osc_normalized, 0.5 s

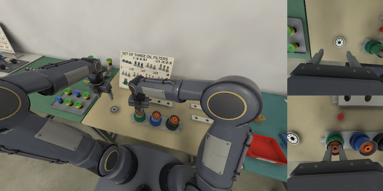R 345 126 96, 0 0 -100, 10 -100 0, 21. L 353 351 151, 0 0 -100, 0 -100 0, 77. Base. Camera 46 21 621, 62 16 -77, 25 -97 0

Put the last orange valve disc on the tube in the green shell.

[-0.001, -0.002, -0.014, 0.000, 0.000, 0.000, 0.35, 0.000, 0.000, 0.000, 0.000, 0.000, 0.000, -0.39, 0.000, 0.000, 0.000]
